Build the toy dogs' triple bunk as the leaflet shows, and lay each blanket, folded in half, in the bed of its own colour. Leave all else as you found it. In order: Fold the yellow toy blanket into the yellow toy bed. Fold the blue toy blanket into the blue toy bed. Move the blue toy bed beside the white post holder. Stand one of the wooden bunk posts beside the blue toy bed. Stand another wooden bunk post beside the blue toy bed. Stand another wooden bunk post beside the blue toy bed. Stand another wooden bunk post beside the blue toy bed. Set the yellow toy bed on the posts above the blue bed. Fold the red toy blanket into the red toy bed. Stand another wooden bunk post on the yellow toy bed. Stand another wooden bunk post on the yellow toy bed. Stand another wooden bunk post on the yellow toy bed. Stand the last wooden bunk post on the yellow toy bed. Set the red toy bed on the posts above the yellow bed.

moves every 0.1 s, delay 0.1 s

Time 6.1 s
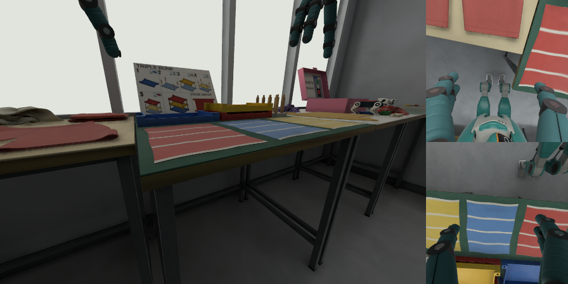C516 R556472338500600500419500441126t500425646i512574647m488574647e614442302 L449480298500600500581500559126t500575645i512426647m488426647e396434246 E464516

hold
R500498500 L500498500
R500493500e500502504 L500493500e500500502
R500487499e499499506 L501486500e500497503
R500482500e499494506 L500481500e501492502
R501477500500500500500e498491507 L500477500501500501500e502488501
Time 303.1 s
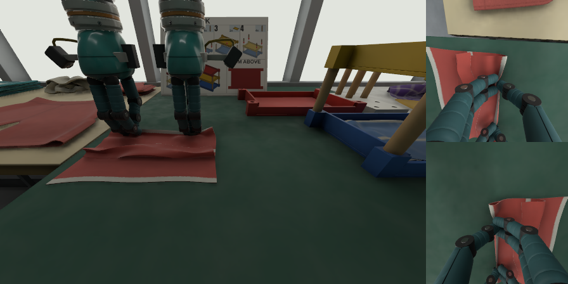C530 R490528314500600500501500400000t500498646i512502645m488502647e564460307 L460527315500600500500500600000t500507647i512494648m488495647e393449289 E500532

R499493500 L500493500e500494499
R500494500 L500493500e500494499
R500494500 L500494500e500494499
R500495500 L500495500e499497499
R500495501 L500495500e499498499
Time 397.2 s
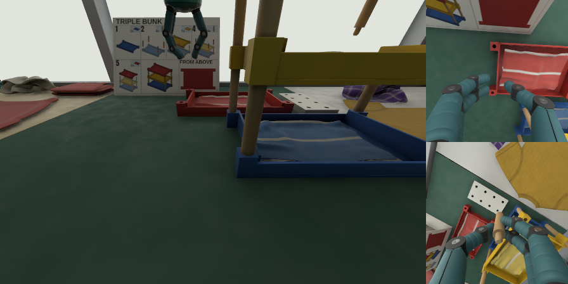C533 R579475343496600509553510416005t500489643i512514646m488509645e608420268 L483501368500600500600500498024t500521646i512480647m488480647e443450306 E500532

R507502466497488499500
R504503470498491499500
R502502482499495499500t500514493i500483492m500491496
R501500494
hold
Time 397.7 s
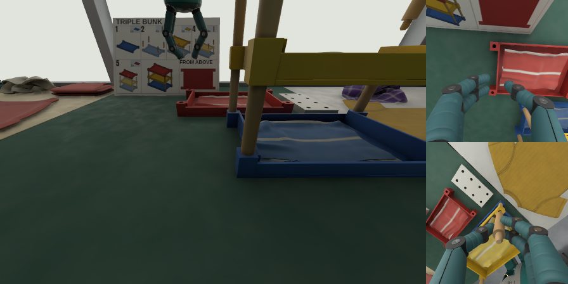C533 R582475326497600505569506428005t500489643i512514646m488509645e618424258 L483501368500600500600500498024t500521646i512480647m488480647e443451306 E500532

hold
R499503500
R498506500
R498507501
R498508501500500499500
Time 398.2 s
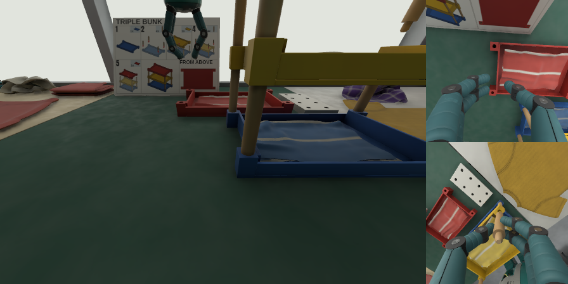C533 R581476326497600504569506428005t500489643i512514646m488509645e618424258 L483501368500600500600500498024t500521646i512480647m488480647e443450306 E500532

R499508500t500515493i500482491
R499508500
R500509500
R500509500
R500508500
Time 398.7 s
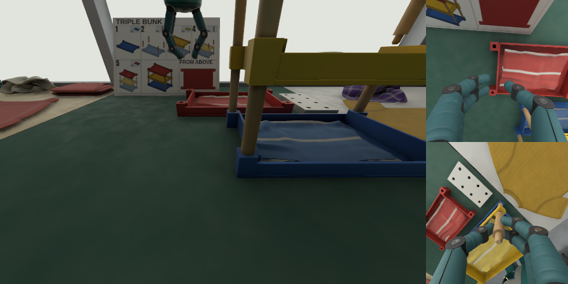C533 R581481326498600504569505428005t500489644i512514646m488509645e619425259 L483501368500600500600500498024t500521646i512480647m488480647e443450306 E500532

R500508500
R500507500
R500506500
hold
hold
